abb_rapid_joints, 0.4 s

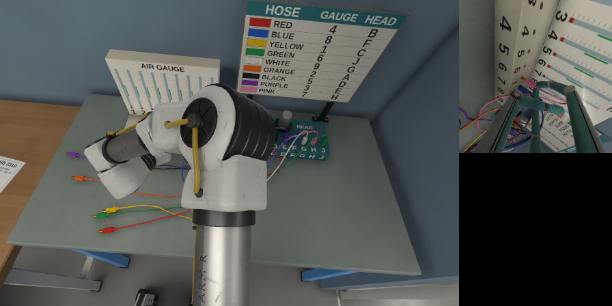R joints 123 1 -131 101 -131 84 -45, 710 -54 88, 87 -34 -36, 32 -17 93, 35, tips 0 53 154, 8 4 201, -8 5 201. Torso joints 262. Base. Camera 236 -191 692, 54 -1 -84, 7 -100 6
MoveAbsJ [123.4,1.4,-131.3,101.2,-131.4,84.2,-45.5], vmax, fine, tool0;
g_MoveTo 34.9;
Set_thumb [0.0,53.5,154.0];
Set_index [7.6,4.5,201.1];
Set_middle [-7.6,5.1,200.6];
Set_torso [262.0];
Set_base [0.0,0.0,0.0];

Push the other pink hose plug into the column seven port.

MoveAbsJ [122.6,1.0,-131.6,101.1,-131.8,84.5,-44.8], vmax, fine, tool0;
g_MoveTo 21.0;
Set_thumb [0.0,53.6,153.9];
Set_index [-2.3,4.1,198.2];
Set_middle [1.9,3.9,197.7];
Set_base [-0.1,-0.1,0.0];
